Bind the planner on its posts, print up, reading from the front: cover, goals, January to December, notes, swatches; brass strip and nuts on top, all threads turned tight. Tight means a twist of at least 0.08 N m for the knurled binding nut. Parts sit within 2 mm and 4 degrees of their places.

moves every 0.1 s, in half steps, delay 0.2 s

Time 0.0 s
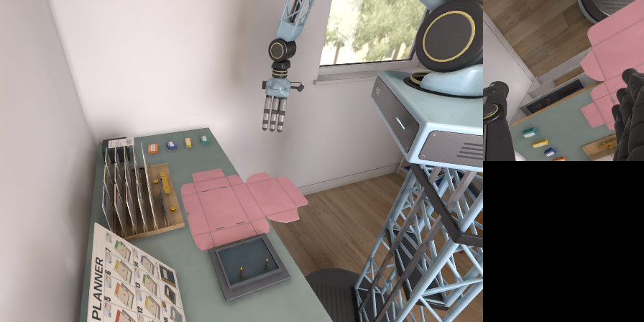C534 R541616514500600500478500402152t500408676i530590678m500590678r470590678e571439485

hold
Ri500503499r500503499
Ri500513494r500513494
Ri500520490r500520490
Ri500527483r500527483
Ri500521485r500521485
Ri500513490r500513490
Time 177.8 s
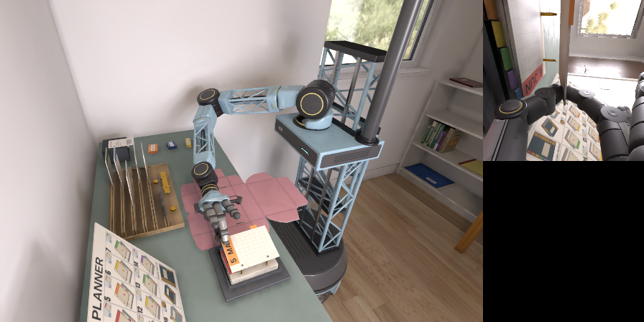C534 R492657382530515406504401486000t500490675i530608670m500509677r470595675e468620559

hold
R501500502501502502500
R502502503501504502500
R501506502
R502510499
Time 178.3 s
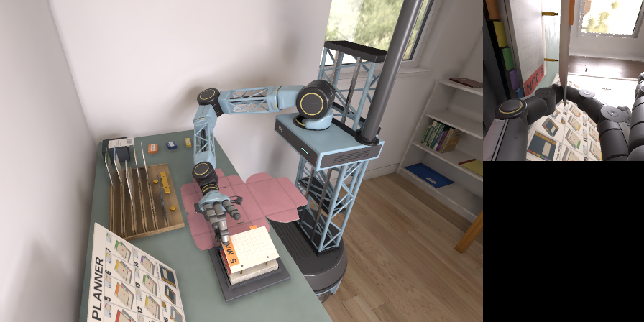C534 R492658382529515405505401485000t500490675i530608670m500509677r470595675e468620560

R500514500
R500514500501500502500
R502508499507500503500
R503500498513500505500
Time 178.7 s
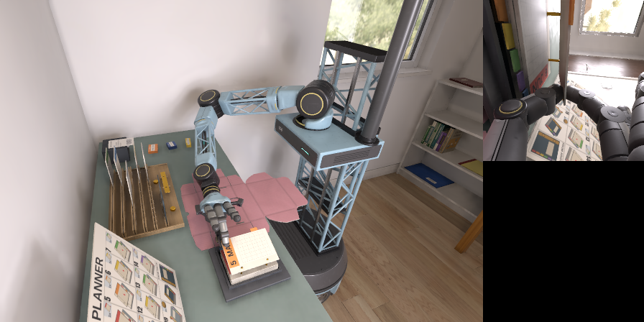C534 R492660382529515405505401485000t500490675i530608670m500509677r470595675e468622560

R502496496516500506500
R502496496516500506500
hold
R502498499
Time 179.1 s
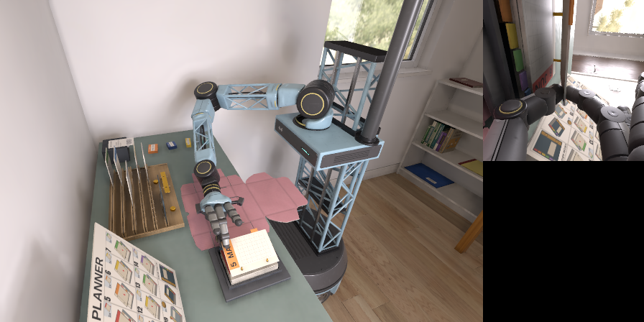C534 R492661381528525407508403477000t500490675i530608670m500509677r470595675e465611556

hold
hold
Rt500516492i500499500m500473485r500499501
Rt500511495m500481491r500498501
R506500501t500508497i500499500m500486494
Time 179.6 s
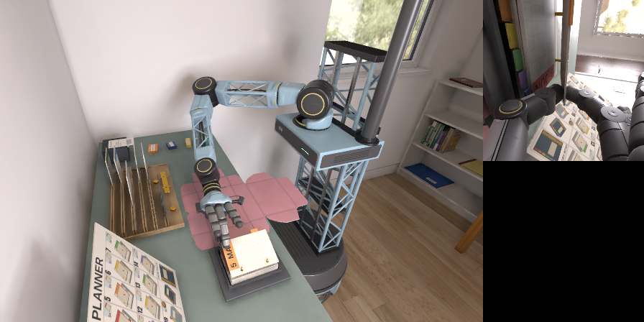C534 R492660381527527408509404474000t500490675i530608670m500509677r470595675e463605554

R510500503t500505498i500495503m500489495
R520500508t500504499i500493504m500492497
R531498509t500503499i500496502m500494498r500503499
R534498510t500503499i500500499m500495498r500507497
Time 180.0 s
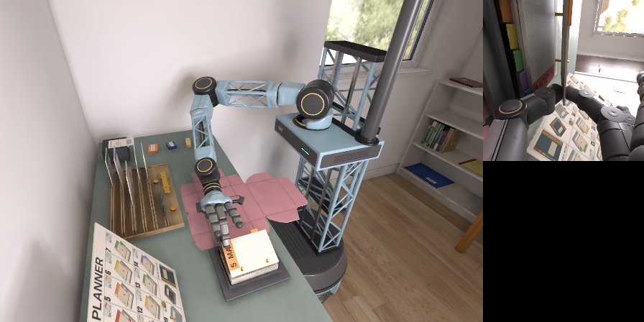C534 R492660382527527408509404474000t500489676i530606671m500509677r470594676e463605555

R529500509t500503499i500503498m500496498r500510495
R520500508t500502499i500507496r500511494
Ri500508495m500497499r500511494
Ri500509494r500510494
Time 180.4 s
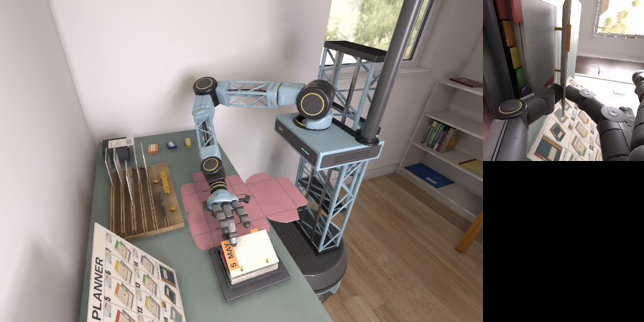C534 R499660384527527408509404474000t500488676i530603672m500510678r470601673e464606556

Rt500502499i500508495m500498499r500508495
Rt500501499i500504497m500498499r500504497
R500498500t500501500i500498502m500499500r500498501
R500496503t500499500i500495503m500501500r500495503
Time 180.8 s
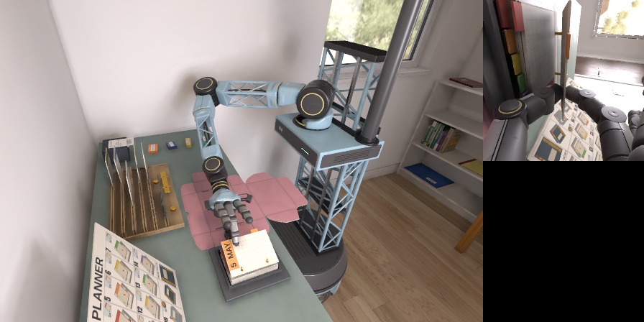C534 R499660384527527408509404474000t500488676i530614665m500511678r470613666e464606556

R499496506i500495503
R495494511t500499500
R488496528t500499500m500501500
R483494544501498502500t500498500m500502500
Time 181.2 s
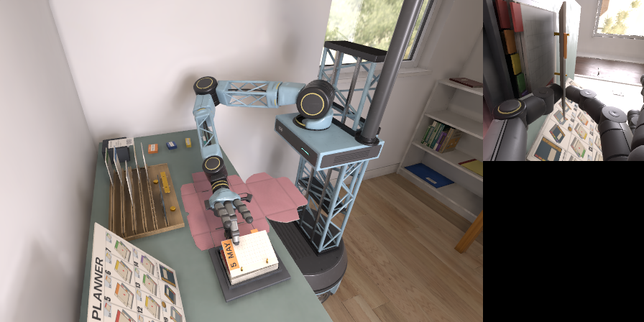C534 R499660384528527408509404474002t500487676i530609669m500512678r470610668e464605557

R485476540503492508500t500498500
R487454527505484514500t500498500i500502499r500502499
R491438514508478519500i500509494r500508495
R489430513510476520500i500512492r500510493
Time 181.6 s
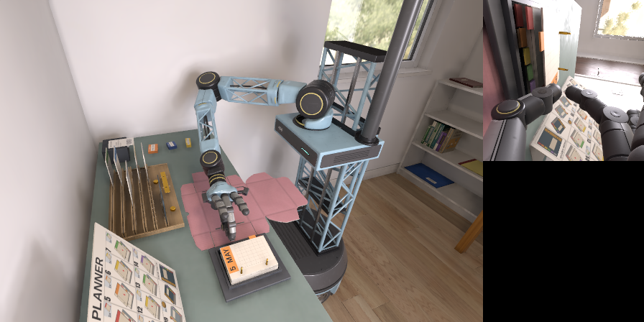C534 R496657392529529409512404473005t500485676i530608669m500513678r470609668e467599564

R484432519509474523500i500511492r500510492e510372480
R473440531509472523500i500507494r500508494e520388490
R458450545510472525500i500504497r500505496e526398499
R447458553510472525500i500503497r500503498
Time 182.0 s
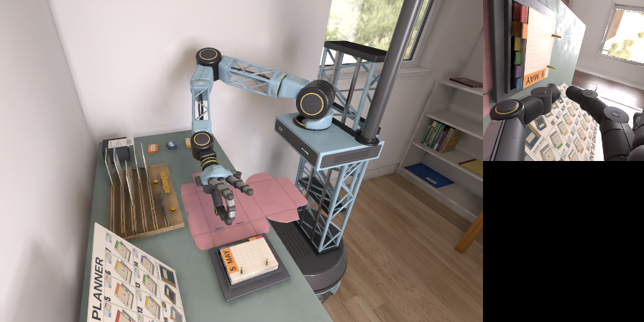C534 R494644396538539416531409471006t500484676i530620661m500513678r470619662e467571560

R438468564511472522500i500503497r500501499
R431478572511472522500
R426484575511472522500r500501499
R426486575511472522500r500503497
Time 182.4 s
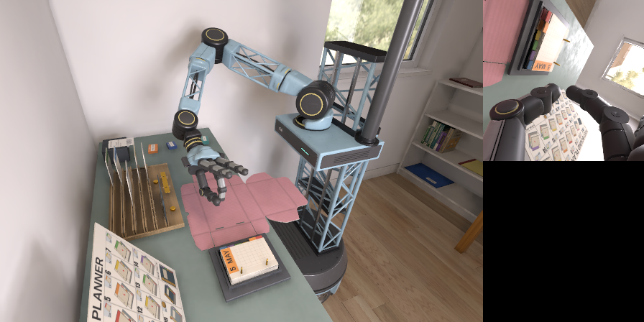C534 R482635410546554430554420474006t500484676i530624657m500514678r470623658e474550562

R426488575511474522500
R424488576511474522500
R424490576511474522500
R426490575511474522500
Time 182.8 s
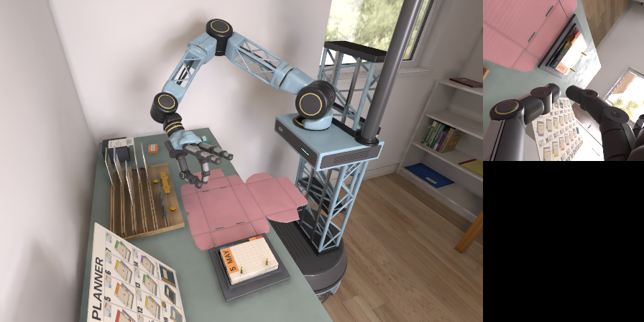C534 R468632424549565442569430480006t500484676i530625657m500514678r470622659e477545563

R427490577511474522500
R427490577512474523500t500500499
R424490576512476523500
R426490575512474523500
